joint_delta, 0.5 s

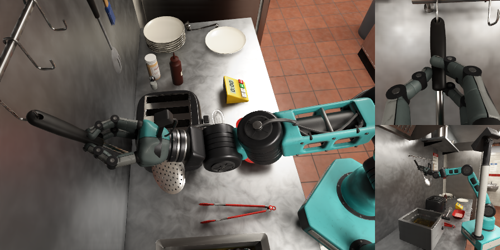R joints -46 25 83 0 -36 88, 512 512 1430, 66 68 33, 71 -70 3, 14, tips 0 -13 122, 19 -1 118, 0 16 124, -19 -1 119. Camera 240 542 1792, 40 -35 -85, -74 -67 -7

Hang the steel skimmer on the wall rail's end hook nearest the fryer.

R501620430498275497486t500517493i500500500m500474488r500498499
